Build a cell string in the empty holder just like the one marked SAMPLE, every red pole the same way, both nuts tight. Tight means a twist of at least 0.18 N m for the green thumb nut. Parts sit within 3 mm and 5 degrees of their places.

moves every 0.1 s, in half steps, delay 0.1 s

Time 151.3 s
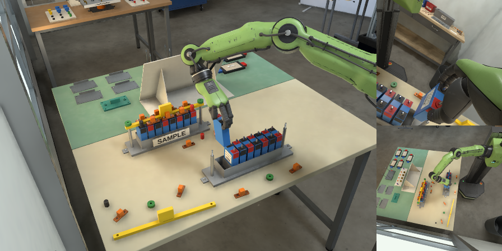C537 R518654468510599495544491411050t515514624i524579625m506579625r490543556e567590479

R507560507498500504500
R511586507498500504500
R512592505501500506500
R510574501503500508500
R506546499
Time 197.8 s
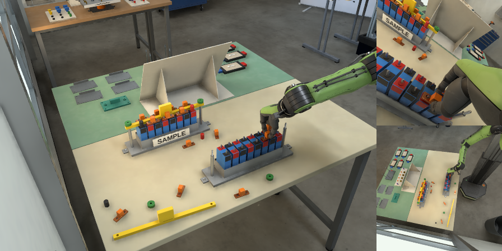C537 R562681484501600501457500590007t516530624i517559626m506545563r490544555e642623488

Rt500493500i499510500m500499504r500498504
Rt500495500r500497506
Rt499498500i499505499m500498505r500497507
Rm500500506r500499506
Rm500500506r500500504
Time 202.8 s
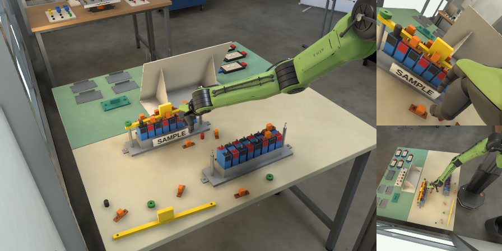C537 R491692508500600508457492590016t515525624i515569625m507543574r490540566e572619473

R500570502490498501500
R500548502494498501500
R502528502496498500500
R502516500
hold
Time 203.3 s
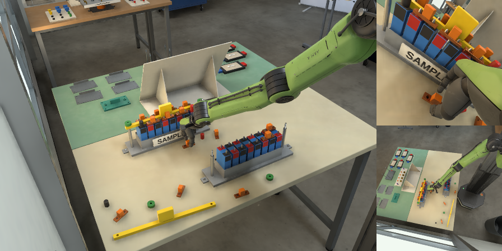C537 R491707508500600501455500589016t515525624i515569625m507543574r490540566e563621465

R500502500500500500500
hold
hold
Rt500503500i500497500
Rt500504500i500496500
Rt500504500i500496500
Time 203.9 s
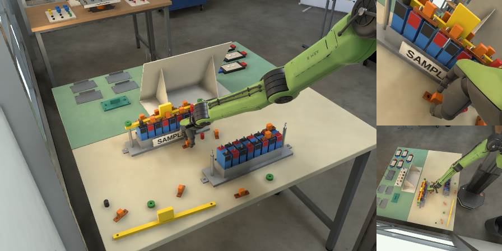C537 R491708508500600500455500589015t515525624i515568625m507543574r490540566e562621464

Rt500504500i500496500
Rt500503500i501496500
Rt500503500i501496500
Rt499503500i500496500
Rt500503500i500496500
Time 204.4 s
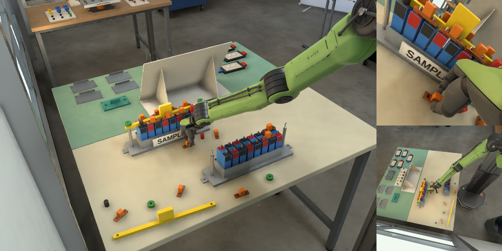C537 R491708508500600500455500589006t515531624i516562625m507543574r490540566e562621464

Rt500504500i500496500
Rt500503499i500497499
Rt501509497i502491496m500500498r500500498
Rt502515495i503485494m500500497r500500497
Rt502516494i503485494m500500497r500500497
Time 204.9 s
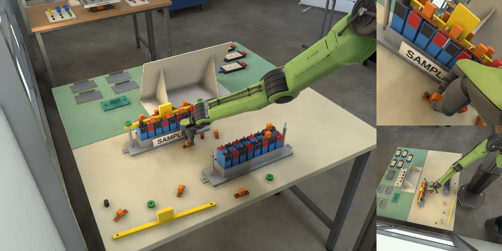C537 R491708508500600500455500589003t515533624i516559625m507543573r490540565e562621464

Rm500500497r500500497
R500498500m500500497r500500497
R500492500t501515495m500500497r500500497
R500486500502502500500i501485494m500500497r500500497
R500472498504502500500
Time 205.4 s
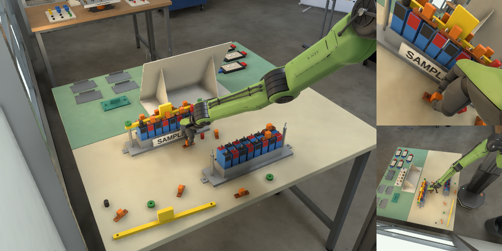C537 R491707508500600501455499589002t515534623i517559625m507543568r490540560e562621464

R500456498506502501500t502515495m500500497r500501497
R502434496510502501500
R501416494512502501500
R499404494514502501500m500501498r500501499
R501400492514502501500
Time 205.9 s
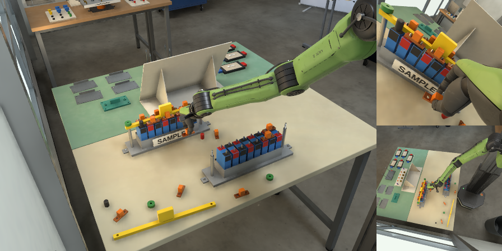C537 R491690508499600509457491590002t515534624i516559625m507543565r490541556e571620472

R505400488514504501500
R516408482514504501500
R543440468510502503500
R572472453507500505500
R590492452503498506500
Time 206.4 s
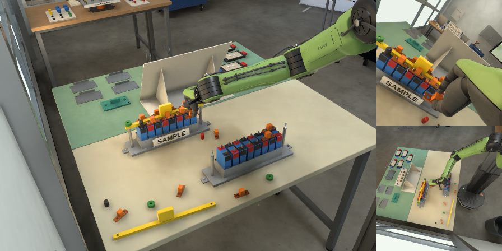C537 R497669502497598521459480589002t515534624i516559625m507544563r490542556e580613483

R596498455499498506500
R599504459496496504500
R599504463496496502500
R602504469494498501500
R602504473492498499500
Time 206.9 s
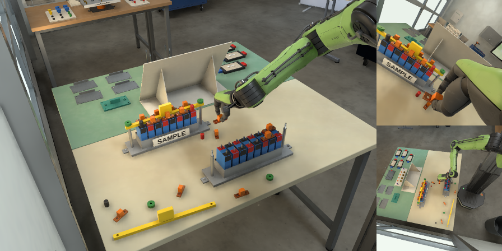C537 R523667492491598520458479588002t515534624i516559625m507544563r490542556e596599495

R602506479492498497500
R601504483489500495500
R585504486491502495500
R565504490493502495500
R538506495496502496500
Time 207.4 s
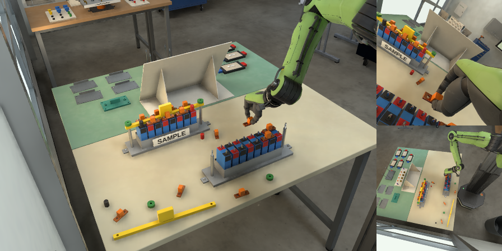C537 R548667487493599512457486589002t515534624i516559625m507544563r490542556e596577504

hold
hold
hold
hold
hold
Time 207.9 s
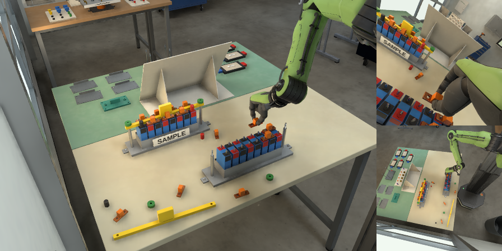C537 R551668487495599511457488589002t515534624i516559625m507544563r490542556e595574505

R500500500
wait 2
R502518504496502498500
R503536506494504497500
R503536506494504497500
R500526502496502498500
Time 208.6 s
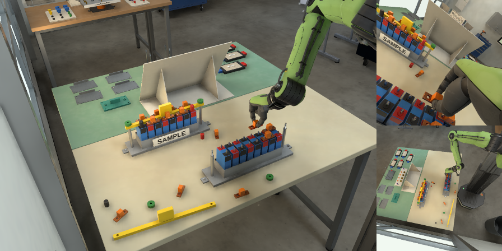C537 R552672487496600509458491590002t515534624i516559625m507544563r490542556e600579504

hold
R498504498
hold
hold
hold
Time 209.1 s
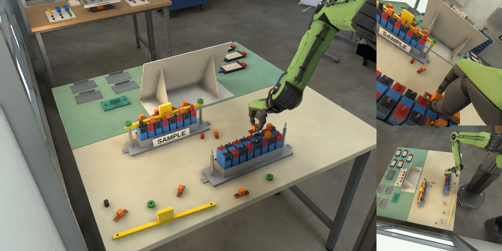C537 R552676488497600507459493591002t515534624i516559625m507544563r490542556e605583502

R500500498
R500502496498500500500
R500506496
R500508500
R500508500
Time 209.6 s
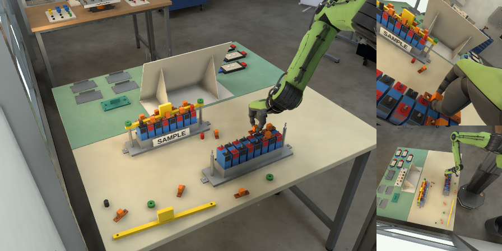C537 R551676487497600506459494591002t515534624i516559625m507544563r490542556e606584502

R500510500500500498500
R500512500498500498500
R500512500
R498510500
R500510500
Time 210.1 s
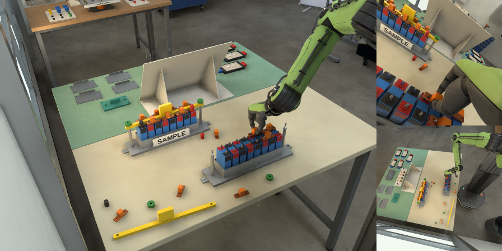C537 R551679487498600504459495591002t515534624i516559625m507544563r490542556e608588500

R500506500500500500500t503515495i502485495m500501499r500501500
R500502498500500500500
hold
hold
R500500500
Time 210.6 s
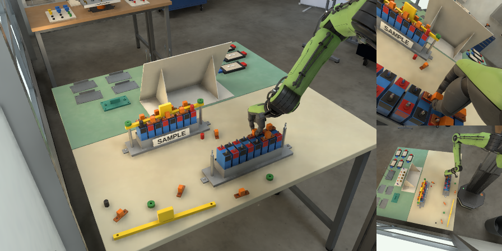C537 R551681487499600504459496591003t515535623i516559625m507545562r490543556e609590499

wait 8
Rt501507498i501492497
Rt500501500i500499500
Rt500499500i500501500
Rt500497500i500503500
R500500500t500496500i499503500
Rt500493500i499507500m500500502r500499502
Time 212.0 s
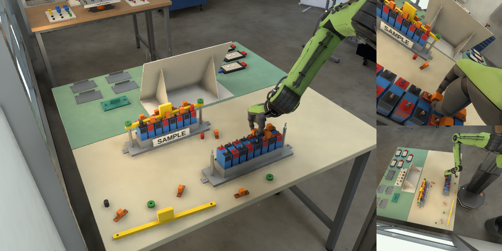C537 R551681487499600504459496591007t515532624i516562625m507545562r490543556e609589499

Rm500497504r500498506
Ri500504500m500500505r500497507
Rm499499507r500499506
Rt500499501r500500504
R500494500m500501504
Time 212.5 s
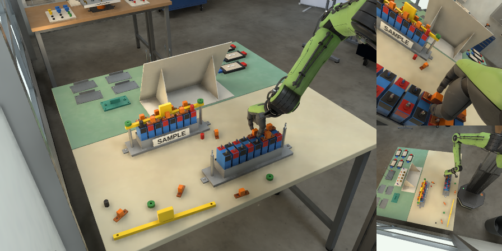C537 R551681487499600504459496591016t515526624i515569626m506544570r490540564e609589499

R500486500502500502500m500500502
R498472500502498504500m500500502
R498460500505496506500m500500502r500499501
R478460502505488506500m500500502
R447474509504476504500
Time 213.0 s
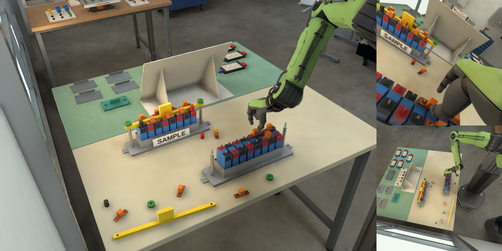C537 R551674488495600506457492590016t515525625i515569626m506544573r490540566e603581503

R421488515504466502500
R411496520502464500500
R408500522502462498500
R408500524502462498500
R412500528500462498500
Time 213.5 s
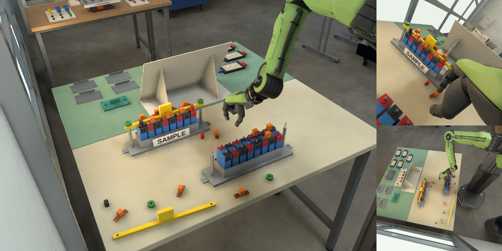C537 R529672493493600507431490572016t515525625i515569626m506543574r490540566e582568504

R417500534498462496500
R427498539498464496500
R440498542495466494500
R458500544493466495500
R474500543491466495500
